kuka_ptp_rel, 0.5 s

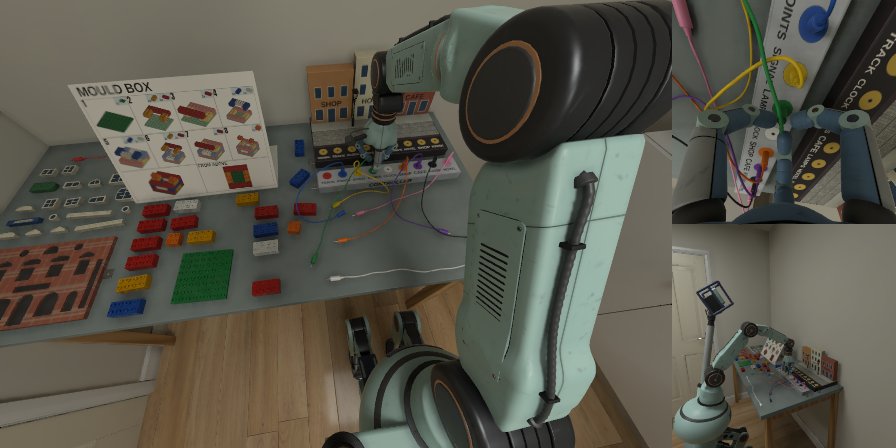R joints -3 23 85 -1 60 14, 526 28 60, 0 0 -100, 98 -19 0, 18, tips 0 -17 133, 14 9 132, -14 9 132. Torso joints 139. Base. Camera 51 202 552, 49 -6 -87, -12 -99 0

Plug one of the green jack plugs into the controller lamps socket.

PTP_REL {A1 0.14, A2 0.10, A3 0.14, A4 0.03, A5 -0.24, A6 -0.16}
GRIP(2.8)
SET_thumb({thumb_x 0.0, thumb_y 9.0, thumb_z 0.0})
SET_index({index_x -7.6, index_y -4.8, index_z 0.0})
SET_middle({middle_x 6.6, middle_y -4.6, middle_z 0.2})
